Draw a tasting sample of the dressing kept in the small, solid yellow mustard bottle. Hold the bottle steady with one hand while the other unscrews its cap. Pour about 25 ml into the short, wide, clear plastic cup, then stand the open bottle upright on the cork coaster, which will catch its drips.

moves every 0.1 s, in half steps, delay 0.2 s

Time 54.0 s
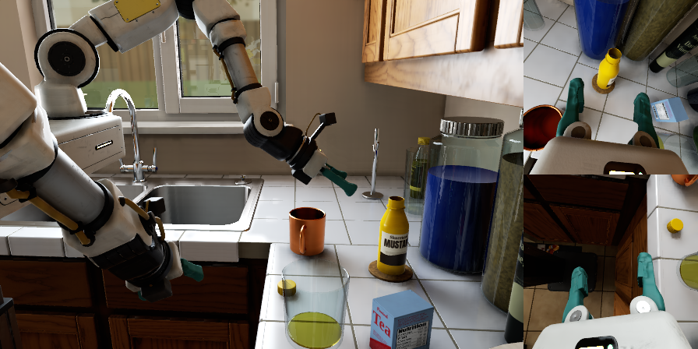C516 R465584381510573567595473516072e446489295 L544558426582557500500501400072e466463453

L496496499
hold
hold
L497498499
hold
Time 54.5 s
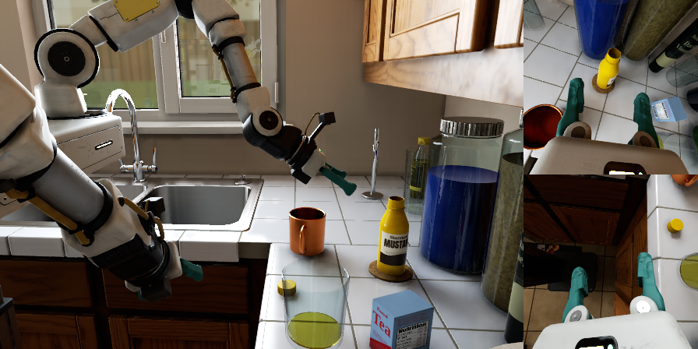C516 R465584381510573568595473516072e446489295 L544557426582557500500501400072e466463453

hold
hold
hold
hold
hold
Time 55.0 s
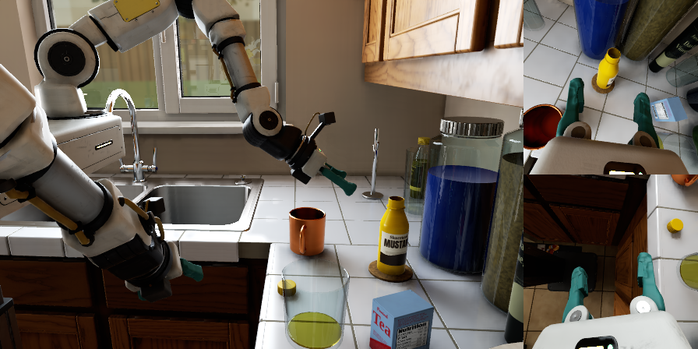C516 R465584381510573568595473516072e446489295 L544557426582557500500501400072e466463453

hold
hold
hold
hold
hold
